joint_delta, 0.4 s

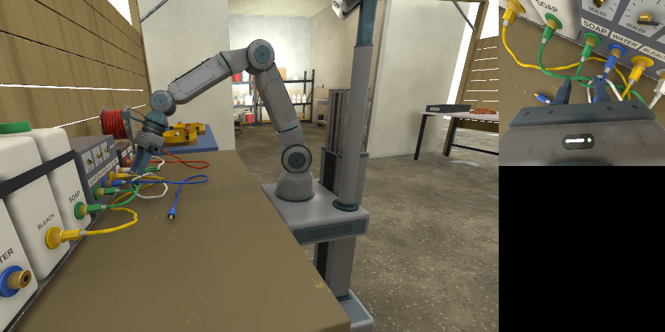R joints 17 16 23 104 14 34 -37, 618 73 126, 44 27 -86, 51 -86 0, 42. Torso joints 410. Base. Camera 410 800 350, -19 -93 -32, -98 21 -3

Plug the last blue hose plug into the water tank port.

R565499581523570542299500 B500500500
